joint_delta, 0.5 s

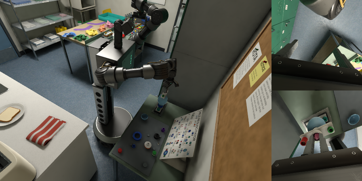R joints 109 -8 -109 85 -70 21 23, 496 42 982, 0 0 -100, -34 -94 0, 16. L joints 140 -11 16 126 83 81 -161, 75 380 1361, -6 14 -99, -99 -12 4, 110. Torso joints 728. Base. Camera 484 -893 1807, -19 69 -69, 93 35 9

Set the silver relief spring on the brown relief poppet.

R528524501521502523497505 L499500498501499501498500 B500500500
